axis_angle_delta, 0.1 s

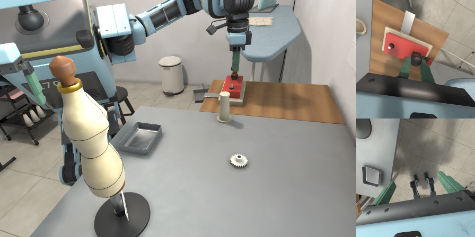R 498 5 192, 0 0 -100, 0 -100 0, 110. L 304 627 96, 0 0 -100, -92 39 1, 25. Base. Camera 1003 283 410, -82 14 -56, 23 97 -10

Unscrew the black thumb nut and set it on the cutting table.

right position: 0.0 0.0 0.0
left position: 0.1 -0.1 0.0; rotation: 0.00 0.00 1.00 27.8; gripper: 2.1
base: 0.0 0.0 0.0
